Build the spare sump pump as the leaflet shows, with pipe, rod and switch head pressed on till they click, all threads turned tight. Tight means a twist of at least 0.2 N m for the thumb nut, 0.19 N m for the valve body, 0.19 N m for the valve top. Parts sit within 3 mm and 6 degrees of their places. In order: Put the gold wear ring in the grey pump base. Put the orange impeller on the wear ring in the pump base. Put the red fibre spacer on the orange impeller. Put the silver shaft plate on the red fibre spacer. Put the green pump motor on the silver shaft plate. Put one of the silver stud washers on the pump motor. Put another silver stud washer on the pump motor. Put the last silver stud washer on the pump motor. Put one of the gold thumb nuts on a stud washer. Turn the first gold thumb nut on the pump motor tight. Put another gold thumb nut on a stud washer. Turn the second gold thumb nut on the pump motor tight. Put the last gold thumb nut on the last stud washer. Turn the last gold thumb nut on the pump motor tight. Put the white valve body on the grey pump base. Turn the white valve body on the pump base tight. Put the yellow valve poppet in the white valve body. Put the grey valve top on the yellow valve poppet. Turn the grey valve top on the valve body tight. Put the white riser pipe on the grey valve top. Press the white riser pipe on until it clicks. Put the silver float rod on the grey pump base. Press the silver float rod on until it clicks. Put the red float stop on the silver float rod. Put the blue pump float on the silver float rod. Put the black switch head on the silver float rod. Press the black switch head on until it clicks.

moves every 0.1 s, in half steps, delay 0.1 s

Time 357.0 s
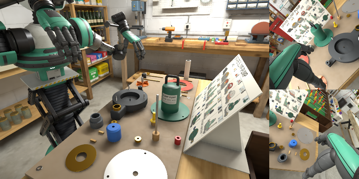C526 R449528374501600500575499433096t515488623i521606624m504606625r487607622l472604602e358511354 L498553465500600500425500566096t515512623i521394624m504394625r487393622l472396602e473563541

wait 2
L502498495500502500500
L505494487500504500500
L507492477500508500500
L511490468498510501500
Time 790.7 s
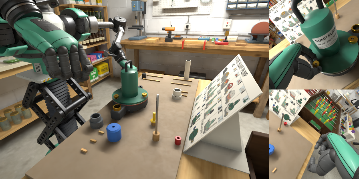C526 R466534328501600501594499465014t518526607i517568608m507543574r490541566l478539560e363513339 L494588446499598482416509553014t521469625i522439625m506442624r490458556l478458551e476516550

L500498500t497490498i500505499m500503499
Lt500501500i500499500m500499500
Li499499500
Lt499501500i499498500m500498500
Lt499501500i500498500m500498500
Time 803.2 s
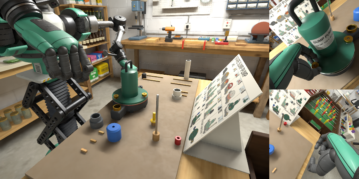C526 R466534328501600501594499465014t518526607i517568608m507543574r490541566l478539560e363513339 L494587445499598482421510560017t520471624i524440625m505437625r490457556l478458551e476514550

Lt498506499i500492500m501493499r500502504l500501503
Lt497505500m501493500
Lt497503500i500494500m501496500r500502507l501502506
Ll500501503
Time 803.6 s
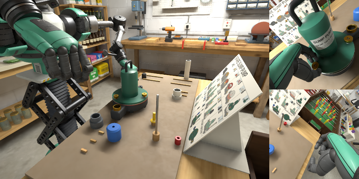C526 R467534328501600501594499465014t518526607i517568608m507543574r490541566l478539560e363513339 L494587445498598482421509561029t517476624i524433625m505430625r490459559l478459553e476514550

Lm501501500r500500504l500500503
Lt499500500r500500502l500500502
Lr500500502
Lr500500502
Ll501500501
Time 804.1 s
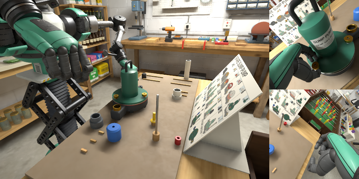C526 R466534328501600501594499465014t518526607i517568608m507543574r490541566l478539560e363513339 L494587445498598483421509561030t515476624i524431625m506431625r490460565l478460558e476514550

hold
hold
L500502500l500501501
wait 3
L500486500
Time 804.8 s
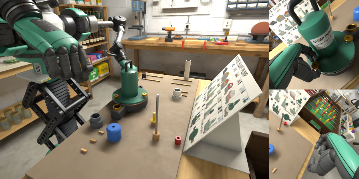C526 R466534328501600501594499465014t518526607i517568608m507543574r490541566l478539560e363513339 L494587445498598483421509561030t515476624i524431625m506431625r490460566l478461559e476514550

L500472500t500503500i499496500m500496500
L504458501t500509500i499490500m500491500
L512454502502502500500t500514500i500486500m500486500
L545470503506502499500t500513500i500488500m500488500
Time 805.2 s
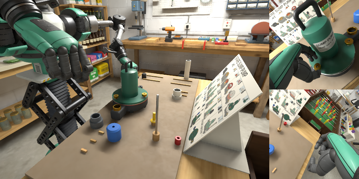C526 R466534328501600501594499465014t518526607i517568608m507543574r490541566l478539560e363513339 L494581445498598483421509561041t515481624i523425625m507425625r490460566l478461559e475511551

L578492505510502499500
L595508502510502499500
L601518497510502499500e517488467
L600522491508502499500e521490454
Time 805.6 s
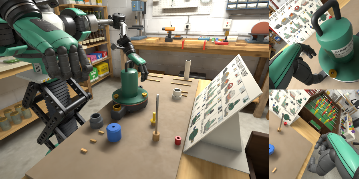C526 R466534328501600501594499465014t518526607i517568608m507543574r490541566l478539560e363513339 L511580447498599489422505562061t515492624i524415625m507415625r490460566l478461559e478509547

L599518487508502497500e523496448
L599516483508502497500e523500440
L600512479506500497500
L599508475506500497500
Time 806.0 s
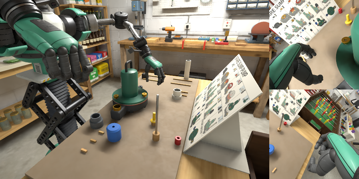C526 R466534328501600500594499465014t518526607i517568608m507543574r490541566l478539560e363513339 L533584444499600495423502564061t515492624i524415625m507415625r490460566l478461559e483508534

L597506473
L593506474504502497500
L586510477
L558516483502500498500
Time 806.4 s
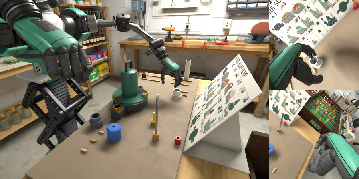C526 R466534328501600500594499465014t518526607i517568608m507543574r490541566l478539560e363513339 L554585439499600499424500565061t515492624i524415625m507415625r490460566l478461559e486514518

L531520491
L512514498
hold
hold
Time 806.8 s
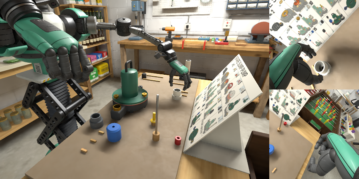C526 R467534328501600501594499465014t518526607i517568608m507543574r490541566l478539560e363513339 L560589438499600499424500565061t515492624i524415625m507415625r490460566l478461559e486517513

hold
L500508500502500500500
L500516502e499498492
L498524502e499504492
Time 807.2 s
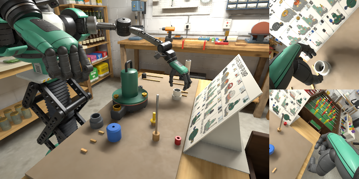C526 R466534328501600501594499465014t518526607i517568608m507543574r490541566l478539560e363513339 L560590438499600500424500565061t515492624i524415625m507415625r490460566l478461559e486518513

L500526502
L498526500
L500518500
L500510500
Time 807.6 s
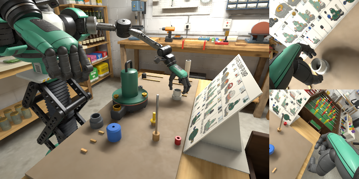C526 R466534328501600501594499465014t518526607i517568608m507543574r490541566l478539560e363513339 L560595438499600500424500565061t515492624i524415625m507415625r490460566l478461559e486520511

hold
L500500500502500498500
Lt500496500i500503500m500503500
L498498500500500500500t500494500i500506500m500505500
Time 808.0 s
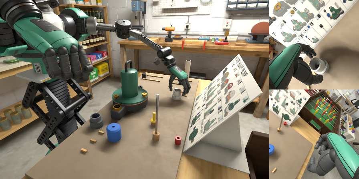C526 R466534328501600501594499465014t518526607i517568608m507543574r490541566l478539560e363513339 L560596438500600501424500565061t515492624i524415625m507415625r490460566l478461559e486520511

Lt500494500m500505500
Lt500495500i500505500m500505500
Lt500496500i500505500m500505500
Lt500496500m500505500
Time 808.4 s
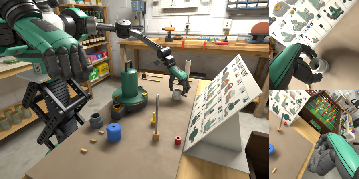C526 R466534328501600501594499465014t518526607i517568608m507543574r490541566l478539560e363513339 L560596438500600500424500565048t515485624i524422625m506421625r490460566l478461559e486520511

Lt500496500i500504500m500505500
Lt500496500i500504500m500505500
Lt500496500i500504500m500505500
Lt500496500i500504500m500505500
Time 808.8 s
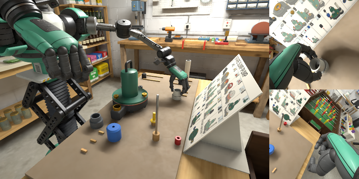C526 R466534328501600501594499465014t518526607i517568608m507543574r490541566l478539560e363513339 L560596438500600500424500565039t515481624i524427625m506428625r490460566l478461559e486520511

Lt500501500i500499500m500505500
Lt500490498i500503499m500504498r500500499l501500499
L500500500t501479495i499508498m499508497r500500497l501500498
Lt501477495i499509499l501500497
Lt502481496r500500497
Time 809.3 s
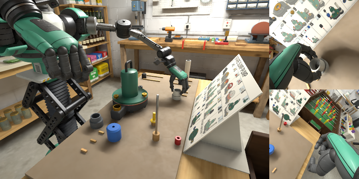C526 R466534328501600501594499465014t518526607i517568608m507543574r490541566l478539560e363513339 L560596438500600500424500565034t515479624i524428625m506430625r490460564l479461558e486520511

Lt502480496i499510498m500510497r500500497l501500497
Lt502480495i499511497
Lm500511496r500500497l500499498
Lt502478495r500500497l500500498
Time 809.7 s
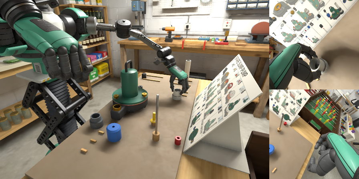C526 R466534328501600501594499465014t518526607i517568608m507543574r490541566l478539560e363513339 L560596438500600500424500565034t515479624i524429625m506430625r490460561l479461555e486520511

L500496500t502477494i498511498l500500498
L500486500r500499497l500499498
L497472496m500511496
L487462480500502500500t502476493i499512497l500499499
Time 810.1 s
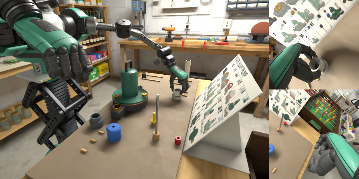C526 R467534328501600501594499465014t518526607i517568608m507543574r490541566l478539560e363513339 L560594438500600500424500565034t515478624i524429625m506430625r490459558l479460552e486519512

L472456460500504500500t502474493i499513497m500512496r500499499l500499499
L453460440500508500500t503472491i498514496m500513495
L439468428500508500500t503473492r499499499l500499499e500470476
L428472428500508500500r499499499e498468476
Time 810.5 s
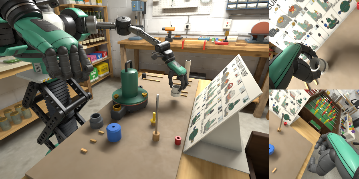C526 R466534328501600501594499465014t518526607i517568608m507543574r490541566l478539560e363513339 L553586428500600500427500568033t515478624i524429625m506430625r490458557l478459551e486513509

L425470434500508500500e497470480
L420466441500510500500e497470482
L415466448500510502500
L412468453500508502500
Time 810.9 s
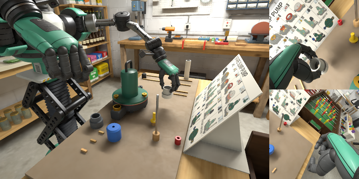C526 R467534328501600501594499465014t518526607i517568608m507543574r490541566l478539560e363513339 L536579413501600500431500573033t515478624i524429625m506430625r490458556l478458551e486507505

L411468457500508500500
L408470463500508500500e495470491
L406472468500508500500e494470487
L403476472500508500500e494474485
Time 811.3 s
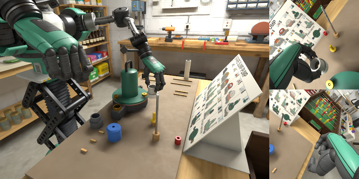C526 R467534328501600501594499465014t518526607i517568608m507543574r490541566l478539560e363513339 L517573404501600500436500576033t515478624i524429625m506430625r490458556l478458551e485501503

L399482477500508502500e494480489
L400488481500508502500e494482485
L401502487500506502500e493486481
L407520490500506500500
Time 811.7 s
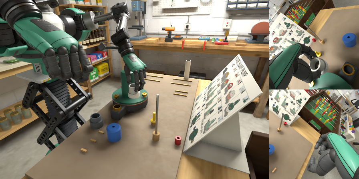C526 R466534328501600501594499465014t518526607i517568608m507543574r490541566l478539560e363513339 L495570398500600500440500580033t515478624i524429625m506430625r490458556l478458551e483497499

L422538494500506500500
L451540497
L480532499500502502500
L494520501
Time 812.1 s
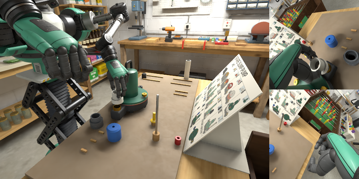C526 R466534328501600501594499465014t518526607i517568608m507543574r490541566l478539560e363513339 L481577397501600500442500582033t515478624i524429625m506430625r490458556l478458551e483500496

hold
hold
hold
L502498500498500502500
L504498497
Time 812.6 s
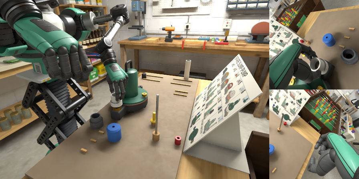C526 R466534328501600501594499465014t518526607i517568608m507543574r490541566l478539560e363513339 L481579397500600500443500582033t515478624i524429625m506430625r490458556l478458551e483501496

L504498499498500502500
hold
hold
hold
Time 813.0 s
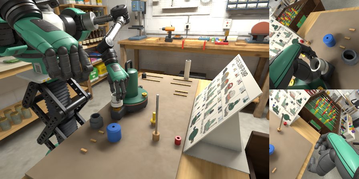C526 R466534328501600501594499465014t518526607i517568608m507543574r490541566l478539560e363513339 L481578396499600499443500582033t515478624i524429625m506430625r490458556l478458551e484501496

L498504500
L498510498
L500512500
L500512500
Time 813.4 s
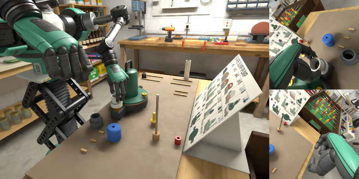C526 R466534328501600501594499465014t518526607i517568608m507543574r490541566l478539560e363513339 L481580396499600499443500582033t515478624i524429625m506430625r490458556l478458551e484502496

L500510500
L498510500t502473492m500512496r500499500e499502496
L500508500e500500498
L500506500498506500500
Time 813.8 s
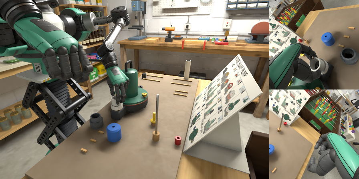C526 R466534328501600501594499465014t518526607i517568608m507543574r490541566l478539560e363514339 L481583396499600499443500582033t515478624i523429625m506430625r490457556l478458551e484503495

L500502500500530500500e502492512
L498504500502556500500e499482508
L500504500500568500500
L500502502500566500500
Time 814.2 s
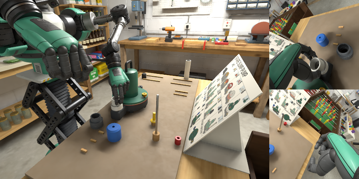C526 R466534328501600501594499465014t518526607i517568608m507543574r490541566l478539560e363513339 L481583396499600500474500597033t515478624i523429625m506430625r490457556l478458551e484501497

L500502500500562500500
L498502498500560502500e511576517
L498502500500566502500e506606513
L498500500500578500500e495610493
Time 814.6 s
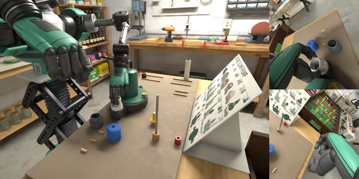C526 R466534328501600501594499465014t518526607i517568608m507543574r490541566l478539560e363513339 L481583396499600501514499599033t515478624i523429625m506430625r490457556l478458551e485508499

L498502500500586500500
L500502500500594502500
L500502502500602500500
L498502502500602500500
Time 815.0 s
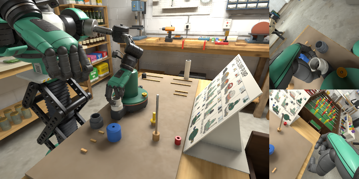C526 R466534328501600501594499465014t518526607i517568608m507543574r490541566l478539560e363513339 L481583396499600501579500561033t515478624i523429625m506430625r490457556l478458551e480527487

L500502502502596500500
L500500502502564500500
L500500502502526498500
hold
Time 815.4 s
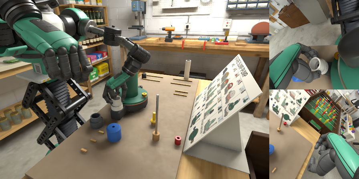C526 R466534328501600501594499465014t518526607i517568608m507543574r490541566l478539560e363513339 L481583396499600502598501519033t515478624i523429625m506430625r490457556l478458551e472526470

hold
L500500502500500500500
Lt501477494i499512498m500511497
Lt500490498i499505499m500505499
Lt500501500i500499500m500499500
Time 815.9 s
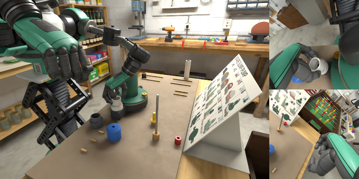C526 R466534328501600501594499465014t518526607i517568608m507543574r490541566l478539560e363513339 L480583396499600501598501518035t514479624i523428625m506429625r490457556l478458551e472526470

hold
Lt500501500i500498500m500498500
Lt500502500i500498500m500498500
Lt500504500i500496500m500495500
L500500502t501504500i500496500m501495500r500500503l500501501
Lt501502500i500498500r500501504l501502505
Lr500502507l500501504
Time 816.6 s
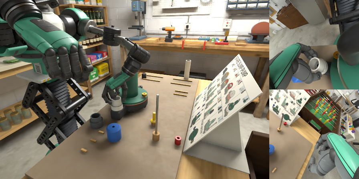C526 R466534328501600501594499465014t518526607i517568608m507543574r490541566l478539560e363513339 L481584397499600502598500518045t515484624i524423625m506423625r490457557l478459551e472526470

L500500500502500498500r500501504l501501506
L495498497516498483500m500501500r500500503
L493498495531494465500r500500502l501501504e476468461
L495498493532462469500r500500502l500500502
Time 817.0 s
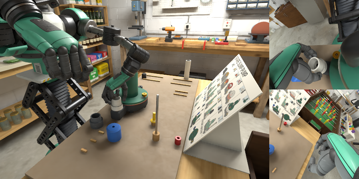C526 R467534329501600501594499465014t518526607i517568608m507543574r490541566l478539560e363513339 L480584396507599510598491519046t515484624i524423625m506423625r490458563l479461558e469523466

L499498494518422483500
L506500499505400495500r500501501l500500501
L508498501500394500500t500498500i500501500m500502500r500501502e552490577
L506498501498394500500t500495500i500504500m500505500e546482580
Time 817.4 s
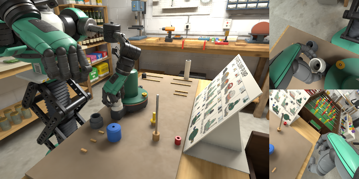C526 R466534328501600501594499465014t518526607i517568608m507543574r490541566l478539560e363513339 L481584396506596529570475567045t515484624i524423625m506424625r490459565l478461559e477521477

L504498501498400500500i500504500m500501500
L498498500498470502500t500496500i500504500
L498498500500556502500t500501500i500499500m500501499
L494500499500602500500t501490498i499505499m500508498r500500499l501500499e462512425
